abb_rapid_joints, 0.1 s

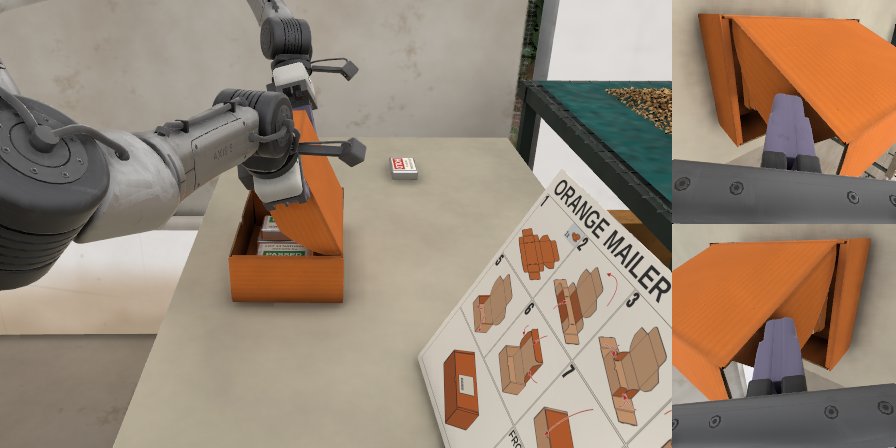R joints 46 38 -85 116 48 -45 68, 382 -20 182, 14 63 -76, 24 -77 -59, 0. L joints 41 71 -85 123 59 -26 56, 355 238 182, 27 -58 -77, -7 -81 59, 0. Torso joints 522. Base. Camera 527 -799 539, -10 88 -46, 99 11 1
T_ROB_R: MoveAbsJ [46.0,37.9,-85.0,115.9,48.4,-44.8,67.7], vmax, fine, tool0;
T_ROB_R: g_MoveTo 0.0;
T_ROB_L: MoveAbsJ [40.7,70.7,-84.8,123.2,58.8,-26.2,56.2], vmax, fine, tool0;
T_ROB_L: g_MoveTo 0.0;
Set_torso [521.7];
Set_base [0.0,0.0,0.0];

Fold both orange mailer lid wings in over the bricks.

T_ROB_R: MoveAbsJ [38.3,38.6,-84.2,118.4,32.1,-42.5,70.3], vmax, fine, tool0;
T_ROB_L: MoveAbsJ [27.8,70.4,-78.5,124.9,33.1,-22.0,69.4], vmax, fine, tool0;
T_ROB_L: g_MoveTo 0.1;
Set_base [-0.2,0.0,0.0];
